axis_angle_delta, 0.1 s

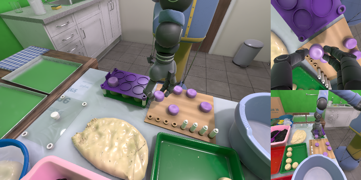R 736 -53 104, 1 1 -100, -73 68 0, 44, tips 0 -34 176, 15 33 178, -15 32 178. Camera 1119 -44 520, -66 -20 -72, -27 96 -2

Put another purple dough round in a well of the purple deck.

position: -1.3 -2.6 3.8; rotation: -0.26 0.96 -0.02 0.3; gripper: 2.9; thumb: 0.0 0.2 -0.1; index: 0.0 -0.1 0.0; middle: 0.0 -0.2 -0.1
